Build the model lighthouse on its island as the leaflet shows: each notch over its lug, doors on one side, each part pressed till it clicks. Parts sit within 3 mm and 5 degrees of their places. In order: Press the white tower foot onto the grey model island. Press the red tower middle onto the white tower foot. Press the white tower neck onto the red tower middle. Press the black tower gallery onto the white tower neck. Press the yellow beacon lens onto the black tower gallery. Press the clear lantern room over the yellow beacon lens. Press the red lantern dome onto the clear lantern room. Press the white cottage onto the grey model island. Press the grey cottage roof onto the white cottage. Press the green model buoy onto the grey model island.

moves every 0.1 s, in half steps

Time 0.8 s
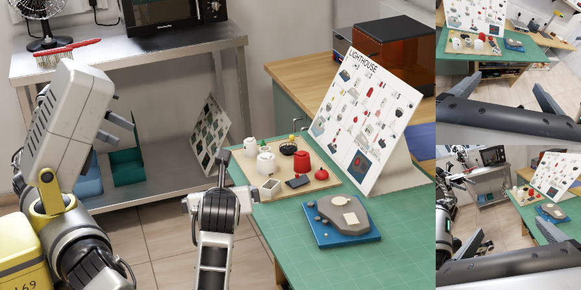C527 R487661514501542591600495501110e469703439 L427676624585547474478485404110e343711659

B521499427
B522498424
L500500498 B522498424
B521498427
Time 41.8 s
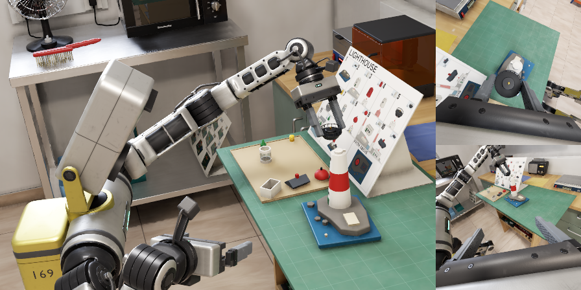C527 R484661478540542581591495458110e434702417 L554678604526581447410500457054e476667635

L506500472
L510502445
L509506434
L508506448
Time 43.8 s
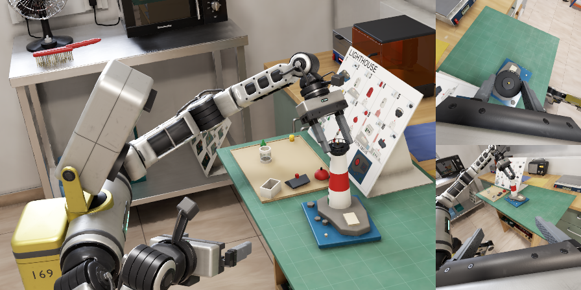C527 R484661478540542582591495458110e434702417 L556682590528579446410501456054e478670634

L500500500
L500496500
hold
hold
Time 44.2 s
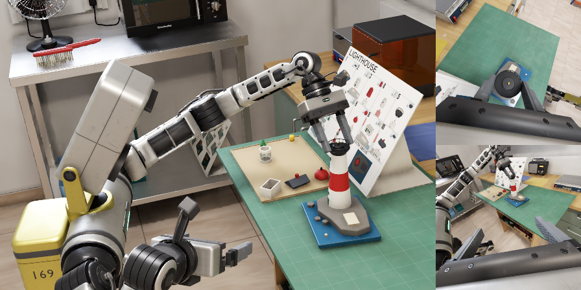C527 R484661478540542582591495458110e434702417 L556682590526581447410500456054e478669632

hold
L498496500500500500513
hold
hold
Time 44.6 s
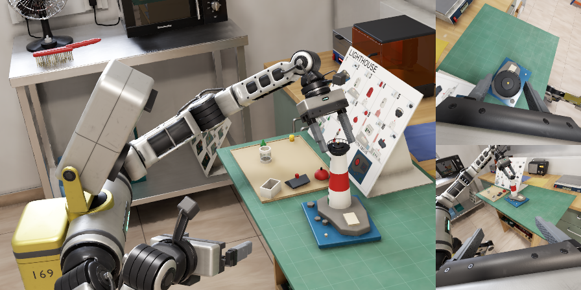C527 R484661478540542582591495458110e434702417 L556681590526581447410500456067e478669632

hold
L493498515
L481492543e479494533
L473492570500492500500
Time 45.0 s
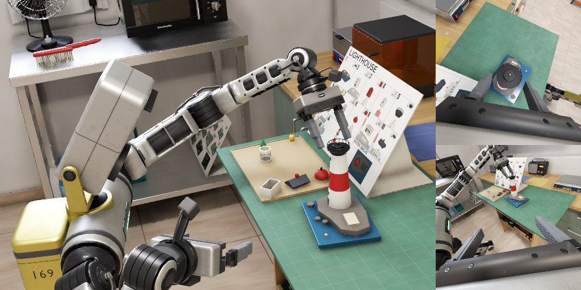C527 R484661478540542582591495458110e434702417 L553680596526581447410500456067e476668635

L471500586500478500500
L475510592500468500500
L479518595500464500500
L481524593500462500500
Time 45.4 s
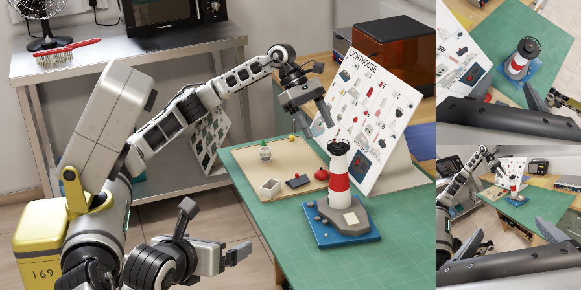C527 R484661478540542582591495458110e434702417 L548683616538581455423501436067e466672650

L483530591500462500500
L485534591498464500500
L487534593498464500500
L487534593500462500500
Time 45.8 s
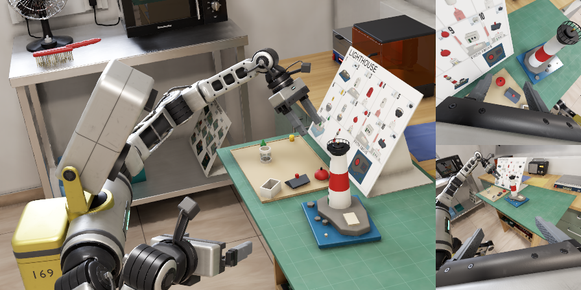C527 R484661478540542582591495458110e434702417 L545690636550580467444500417067e455677661

L485534591500462500500
L485534591500462500500
L485532593500462500500
L483532593500462500500
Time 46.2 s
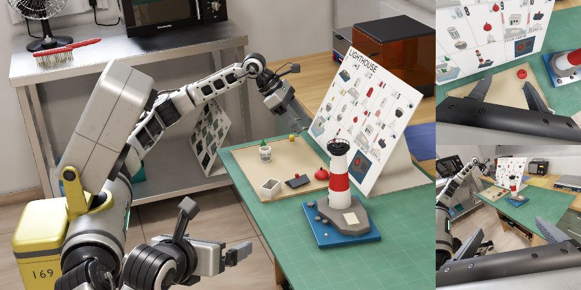C527 R484661478540542582591495458110e434702417 L542697656557580482470500405067e445681667

L483534593500462500500
L483534593500462500500
L483534593500464500500
L483536593500464500500
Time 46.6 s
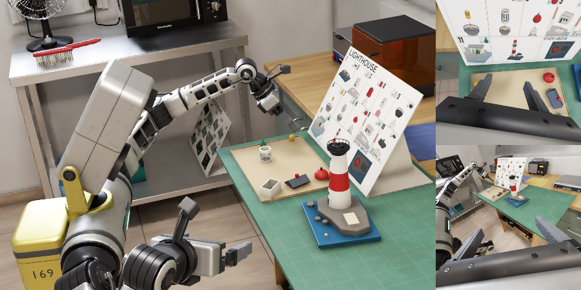C527 R484661478540542582591495458110e434702417 L538705677560580498497500400067e438684670

L483536593500462500500
L484538585502464500500
L485540571502470498500
L490534547500480500500
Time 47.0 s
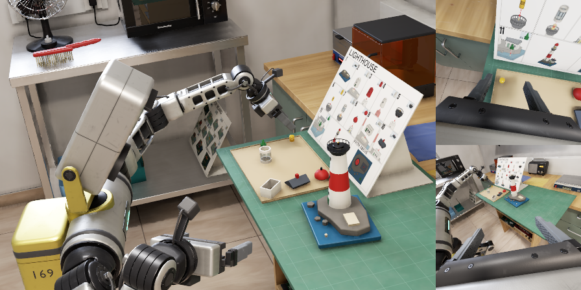C527 R484661478540542582591495458110e434702417 L535713693559580513522500402067e435686671

L494518522
L500504504
Le498494500
hold
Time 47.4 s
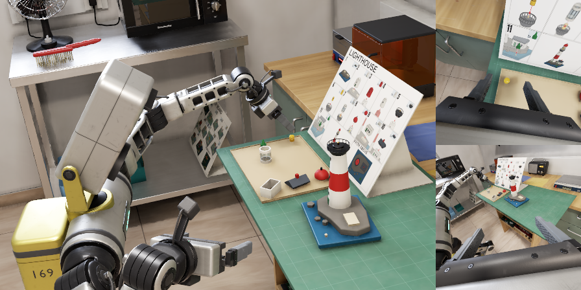C527 R484661478540542582591495458110e434702417 L535714695558580514523500403067e434686671

hold
hold
L512526501500500500461
L522550504
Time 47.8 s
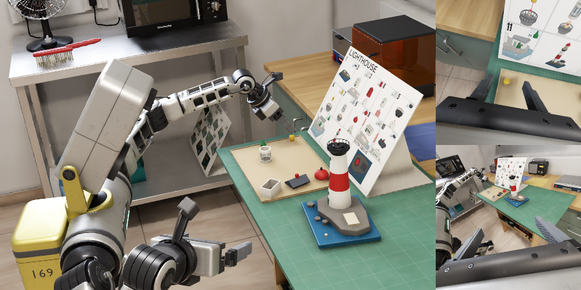C527 R484661478540542582591495458110e434703417 L536718695558580514523500403047e435686671

L518558503
L508546503
L502526500
hold
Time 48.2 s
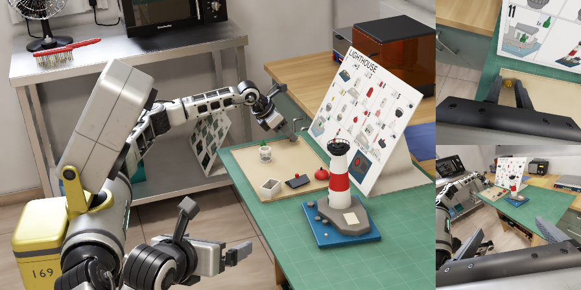C527 R484661478540542582591495458110e434703417 L538726695558580514523500403028e436688671

hold
hold
L500500500500500498472
hold
L500500500
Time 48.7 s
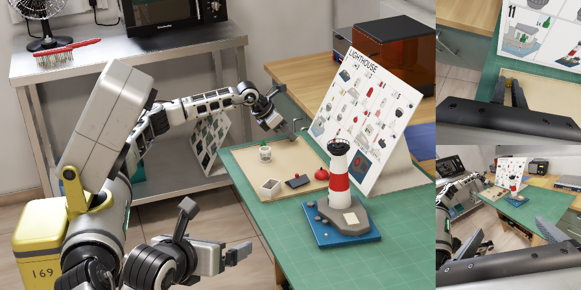C527 R484661478540542582591495458110e434703417 L538726695559580514523500403014e436688671

hold
L500496498
L501472492
L504448480
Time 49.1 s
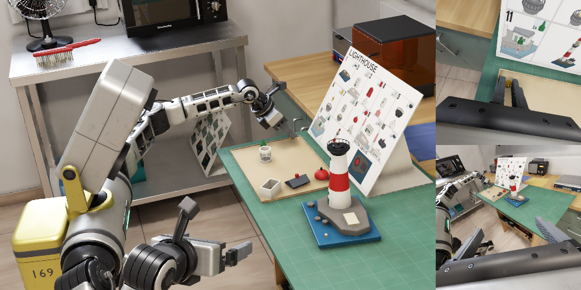C527 R484661478540542582591495458110e434703417 L538722694559580514523500403014e436688671

L507438454500504502500
L511440429500506502500
L513446413500508500500
L511450407500508500500e515480493
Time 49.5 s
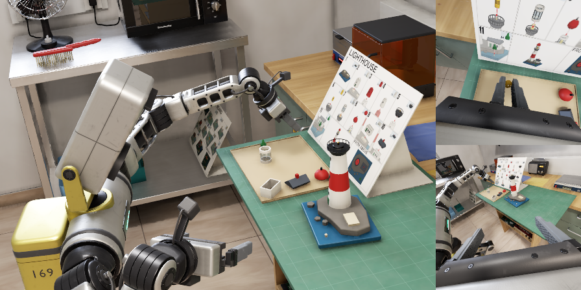C527 R484661478540542582591495458110e434703417 L540709679559580511519500402014e438685670

L513454405500508500500e519478491
L513456405500506500500
L513458405500506500500
L513458405500508500500
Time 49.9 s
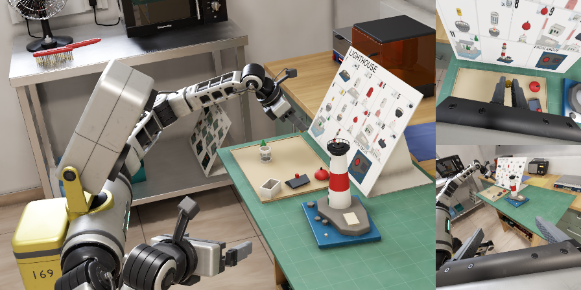C527 R484661478540542581591495458110e434702417 L543700658560580509514500401014e443681668

L513456405500508502500
L513458405500508502500
L515456405498508500500
L513458405498508500500
